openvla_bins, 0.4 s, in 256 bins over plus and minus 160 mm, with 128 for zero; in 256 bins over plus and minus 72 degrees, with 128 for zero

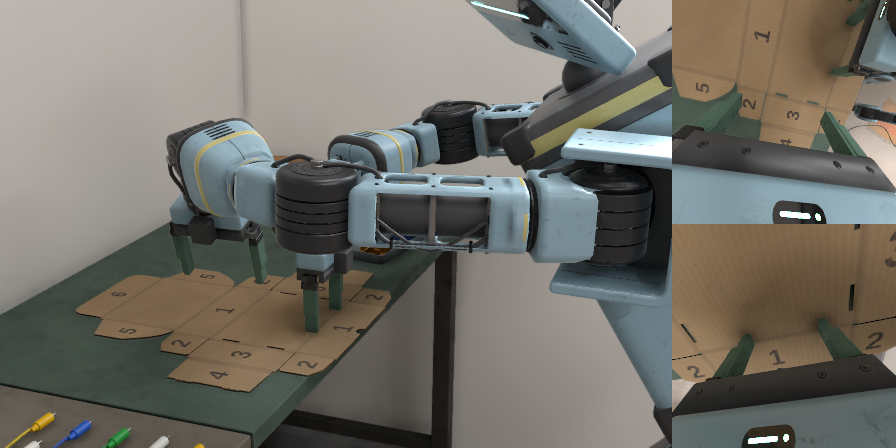R -19 144 1741, 1 95 30, 37 -28 89, 90. L -169 69 1622, 11 82 56, 94 10 -34, 110. Base. Camera 680, -1 -95 -30

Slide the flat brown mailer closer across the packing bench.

140 129 124 128 127 128 209 128 128 128 128 128 128 255 128 128 128
